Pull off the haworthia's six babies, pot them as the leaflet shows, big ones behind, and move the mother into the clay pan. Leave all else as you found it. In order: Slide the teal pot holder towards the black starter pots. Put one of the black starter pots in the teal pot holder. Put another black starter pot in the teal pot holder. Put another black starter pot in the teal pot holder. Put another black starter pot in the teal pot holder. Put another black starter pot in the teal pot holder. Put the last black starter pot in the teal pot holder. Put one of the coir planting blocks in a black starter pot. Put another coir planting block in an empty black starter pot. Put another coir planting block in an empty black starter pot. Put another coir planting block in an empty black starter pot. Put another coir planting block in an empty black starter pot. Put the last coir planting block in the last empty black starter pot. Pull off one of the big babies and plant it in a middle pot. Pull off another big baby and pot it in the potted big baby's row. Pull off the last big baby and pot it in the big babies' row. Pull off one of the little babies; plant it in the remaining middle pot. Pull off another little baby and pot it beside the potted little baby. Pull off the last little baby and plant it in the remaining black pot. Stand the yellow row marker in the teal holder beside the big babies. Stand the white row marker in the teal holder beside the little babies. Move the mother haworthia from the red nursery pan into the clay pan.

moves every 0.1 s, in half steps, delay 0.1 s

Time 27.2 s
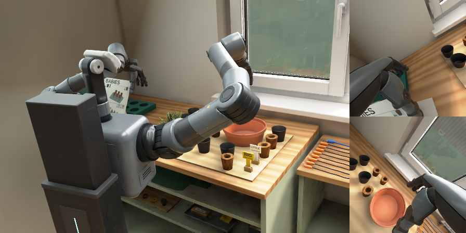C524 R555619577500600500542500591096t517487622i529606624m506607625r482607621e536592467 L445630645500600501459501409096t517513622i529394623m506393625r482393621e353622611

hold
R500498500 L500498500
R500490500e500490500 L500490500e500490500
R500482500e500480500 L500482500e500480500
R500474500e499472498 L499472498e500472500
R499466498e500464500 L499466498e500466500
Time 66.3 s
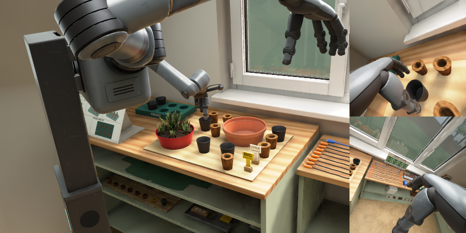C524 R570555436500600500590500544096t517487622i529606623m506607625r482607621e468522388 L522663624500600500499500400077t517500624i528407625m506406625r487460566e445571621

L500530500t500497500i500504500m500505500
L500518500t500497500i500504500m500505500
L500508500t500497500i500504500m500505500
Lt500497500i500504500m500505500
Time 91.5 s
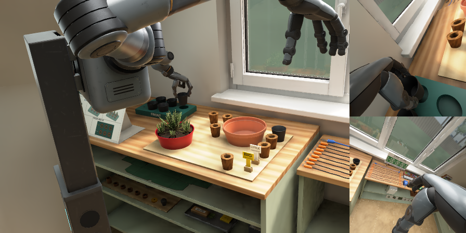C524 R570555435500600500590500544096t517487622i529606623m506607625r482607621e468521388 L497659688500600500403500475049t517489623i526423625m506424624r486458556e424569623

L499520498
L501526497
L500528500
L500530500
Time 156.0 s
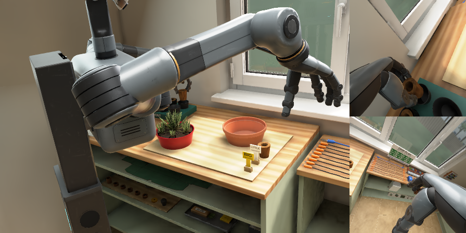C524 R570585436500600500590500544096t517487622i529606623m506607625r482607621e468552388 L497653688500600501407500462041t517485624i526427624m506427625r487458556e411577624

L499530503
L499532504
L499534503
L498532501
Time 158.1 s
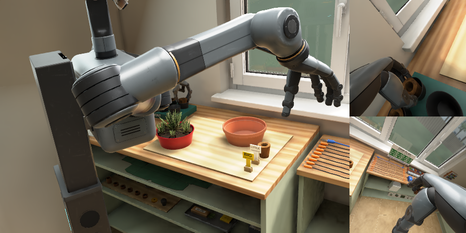C524 R570585436500600500590500544096t517487622i529606623m506607625r482607621e468551388 L497665689500600500407500462044t517486624i526426625m506426625r487458556e414583625

L500496500t500503500i500497500m500497500
L500480500t500507500i501491500m500490500r500501504
L501464497t500512500i501486500m500485500r500501505
L506460487t500512500i501485500m500484500r500500506
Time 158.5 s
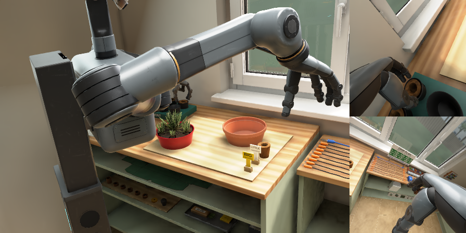C524 R570585436500600500590500544096t517487622i529606623m506607625r482607621e468551388 L497664689500600500407500463051t517490624i526422625m506422625r487458557e413582625

L516466472t500507500i501490500r500501506
L531478446r500501505
L545490425
L552496414498504501500
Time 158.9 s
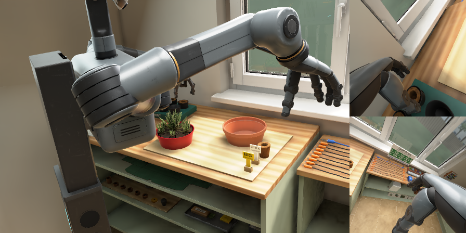C524 R570585436500600500590500544096t517487622i529606623m506607625r482607621e468551388 L501656682500600500407500462077t517501624i528407625m506406625r487460565e411576624

L553498410500508500500r500500501
L552500408500508500500
L551500408499510498500
L551500408499512498500
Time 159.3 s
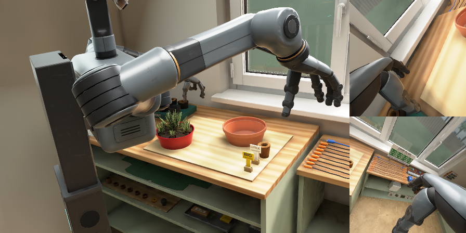C524 R570585435500600500590500544096t517487622i529606623m506607625r482607621e468551388 L512656662499600500406500466078t517500624i528407625m506406625r487460567e411576624

L548502407499512498500
L546502406499514498500e520520504
L544502406499516498500
L543504404499516498500
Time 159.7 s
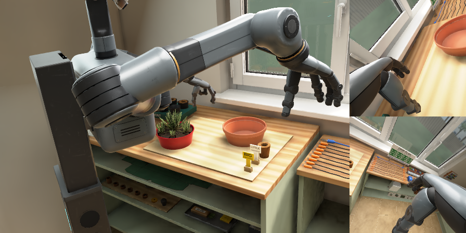C524 R570585436500600500590500544096t517487622i529606623m506607625r482607621e468551388 L525656639501600501403501477078t517500624i528407625m506406625r487460567e415582625

L542504403499514498500
L540504403499514498500
L540504403500514500500
L542502403500510500500
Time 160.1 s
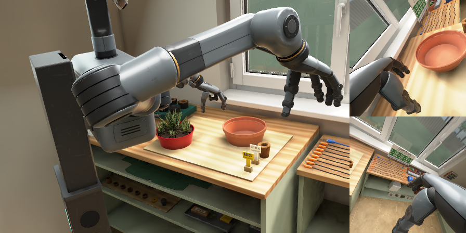C524 R570585436500600500590500544096t517487622i529606623m506607625r482607621e468551388 L533657620502600500401502487078t517500624i528407625m506406625r487460567e420589625

L543502404500508500500
L546500406500508500500
L548498407500506500500e565538486
L551496408501504502500e572534481
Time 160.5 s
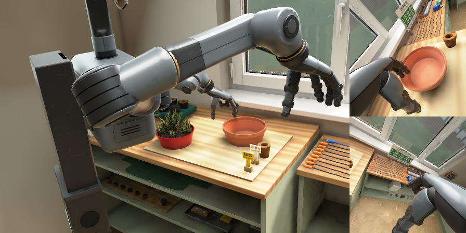C524 R570585436500600500590500544096t517487622i529606623m506607625r482607621e468551388 L543657599502600500400502494078t517500624i528407625m506406625r487460567e431599623

L553494410499504503500e576532476
L555492409498504501500e579530471
L556492411500504500500e580524466
L556490413500504500500
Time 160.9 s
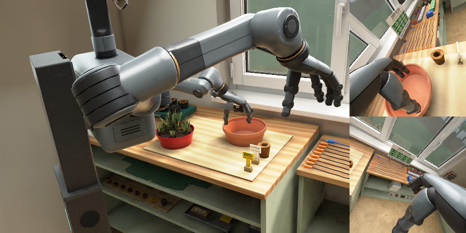C524 R570585435500600500590500544096t517487622i529606623m506607625r482607621e468551388 L554656579500600500400500497078t517500624i528407625m506406625r487460567e448606618

L557490415500506500500
L557494415500506500500
L552498420500504500500
L539506439
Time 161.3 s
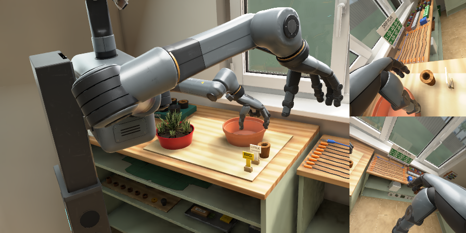C524 R570585435500600500590500544096t517487622i529606623m506607625r482607621e468551388 L567654559500600500400500501078t517500624i528407625m506406625r487460567e465610608

L525512460499502498500
L513508481
hold
L499500503
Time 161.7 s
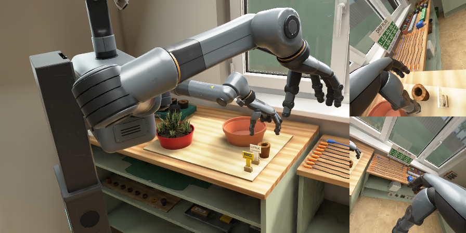C524 R570585435500600500590500544096t517487622i529606623m506607625r482607621e468551388 L574656550500600500400500502078t517500624i528406625m506406625r487460567e473611601

L498500501500500500500
L500502500t500499500i500502500m500502500
L500510500t500496500i500504500m500504500
L500522500i500504500m500504500
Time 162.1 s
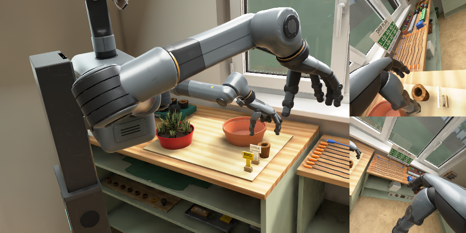C524 R570585435500600500590500544096t517487622i529606623m506607625r482607621e468551388 L574656550500600500400500502076t517500624i528407625m506407625r487460567e473612601

L500532500t500496500i500504500m500505500
L501540502t500497500i500504500m500505500e498508494
L501540502t500497500i500504500m500505500
L500536500t500497500i500504500m500505500
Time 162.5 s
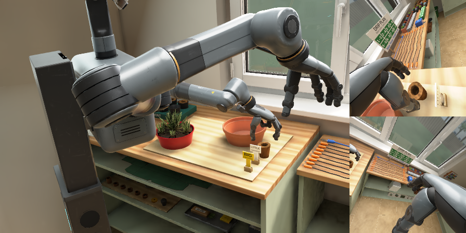C524 R570585436500600500590500544096t517487622i529606623m506607625r482607621e468551388 L574664550500600500400500502066t517495624i527413625m506413625r487460567e472614600

L500530500t500497500i500504500m500505500
L499520498t500497500i500505500m500505500
L498510501t500496500i500505500m500506500
Li500505500m500506500
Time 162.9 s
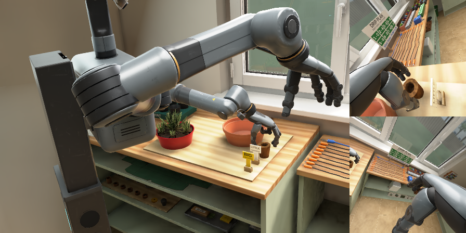C524 R570585435500600500590500544096t517487622i529606623m506607625r482607621e468551388 L574670550500600500400500502057t517492624i527418625m506419625r487460567e472616598

Lt500496500i500505500m500506500
Lt500496500i500505500m500506500
Lt500496500i500505500m500506500
Lt500496500i499505500m500506500
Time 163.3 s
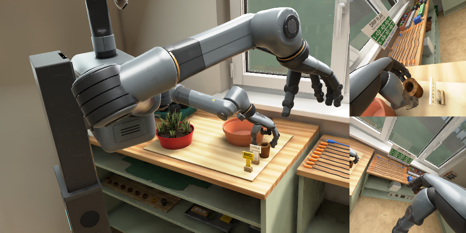C524 R570585435500600500590500544096t517487622i529606623m506607625r482607621e468551388 L574670550500600500400500502047t517488624i526423625m506426625r487460567e472616599

Lt500501500i499506500m500501500
Li499506500m500500499
L500500500t500496500i500501500m500503499
L500496500t501490499i500501499m500505498r500500498
